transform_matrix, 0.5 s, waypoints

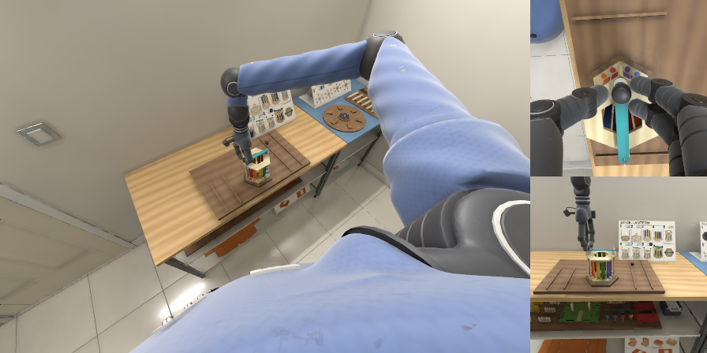R 695 -134 211, 0 0 -100, 99 16 0, 24, tips 0 -23 177, 15 22 178, -15 23 178. Base. Head -20 55. Camera 126 -30 887, 53 -19 -82, -34 -94 0
matrix: -0.162 0.987 0.002 0.695 0.987 0.162 -0.003 -0.134 -0.003 0.001 -1.000 0.211; gripper: 0.024; thumb: 0.000 -0.023 0.177; index: 0.015 0.022 0.178; middle: -0.015 0.023 0.178
base: 0.000 0.000 0.000
head: -0.346 0.962

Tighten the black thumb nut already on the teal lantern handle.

matrix: -0.691 0.723 0.000 0.696 0.723 0.691 0.000 -0.135 0.000 0.000 -1.000 0.213; gripper: 0.026; thumb: 0.000 -0.025 0.177; index: 0.015 0.023 0.178
head: -0.344 0.961
